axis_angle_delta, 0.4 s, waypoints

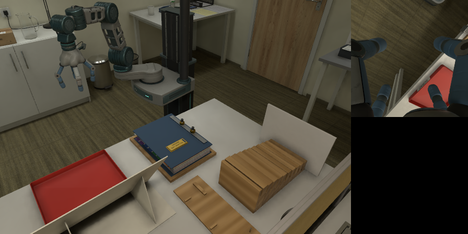R 534 55 1032, 0 0 -100, 29 96 -1, 111, tips 0 -64 158, 66 0 158, 0 66 158, -66 0 158. Base. Camera 929 1134 1597, -55 -59 -59, -72 69 -1

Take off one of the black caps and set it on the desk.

position: -1.4 9.5 -1.6; rotation: 0.00 -0.02 -1.00 11.1; gripper: 7.8; thumb: 0.0 1.9 0.0; index: -1.8 0.0 0.0; middle: 0.0 -1.8 0.0; ring: 1.8 0.0 0.0
base: 0.0 0.0 0.0
